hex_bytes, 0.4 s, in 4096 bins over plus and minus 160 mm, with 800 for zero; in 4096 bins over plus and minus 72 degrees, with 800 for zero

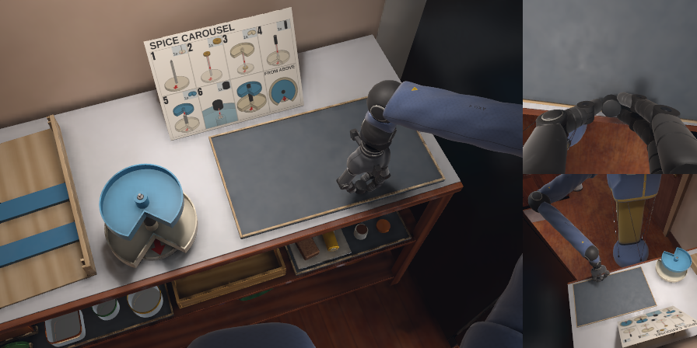R 262 1278 725, -1 100 1, 93 0 36, 23, tips 0 -23 176, 15 21 178, -15 23 178. Base. Camera 1339, 0 86 51, 100 0 0

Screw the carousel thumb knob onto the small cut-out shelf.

80580378F800800800F29800800800800800800800800800800800800
